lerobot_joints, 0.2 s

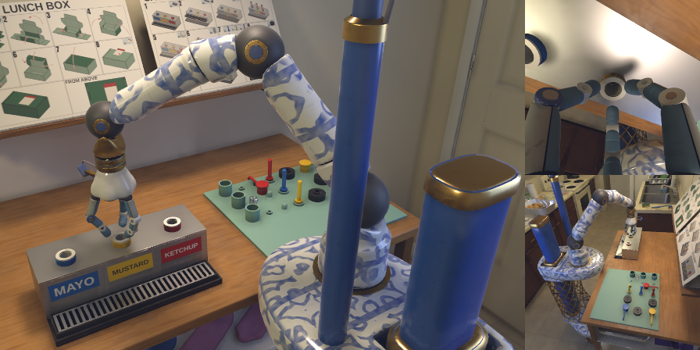R joints -29 34 27 91 -17 59 156, 397 373 151, 0 1 -100, -9 -100 -1, 35, tips 0 -25 146, 22 13 146, -22 13 146. Torso joints 577. Base. Camera -550 630 790, 73 -49 -47, -54 -84 2
{"j1.pos": -28.9, "j2.pos": 34.2, "j3.pos": 26.7, "j4.pos": 90.6, "j5.pos": -16.8, "j6.pos": 58.8, "j7.pos": 155.6, "grip.pos": 25, "thumb_x.pos": 0.0, "thumb_y.pos": -25.5, "thumb_z.pos": 146.2, "index_x.pos": 22.3, "index_y.pos": 12.5, "index_z.pos": 146.5, "middle_x.pos": -22.0, "middle_y.pos": 12.7, "middle_z.pos": 146.4, "t1.pos": 577.4, "forward.pos": 0.0, "left.pos": 0.0, "turn_left.pos": 0.0}

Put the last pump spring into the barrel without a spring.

{"j1.pos": -27.7, "j2.pos": 32.2, "j3.pos": 27.0, "j4.pos": 90.6, "j5.pos": -15.7, "j6.pos": 60.7, "j7.pos": 154.2, "grip.pos": 25, "thumb_x.pos": 0.0, "thumb_y.pos": -25.6, "thumb_z.pos": 146.2, "index_x.pos": 22.2, "index_y.pos": 12.5, "index_z.pos": 146.4, "middle_x.pos": -21.5, "middle_y.pos": 12.5, "middle_z.pos": 146.4, "t1.pos": 577.4, "forward.pos": -0.1, "left.pos": -0.2, "turn_left.pos": 0.0}
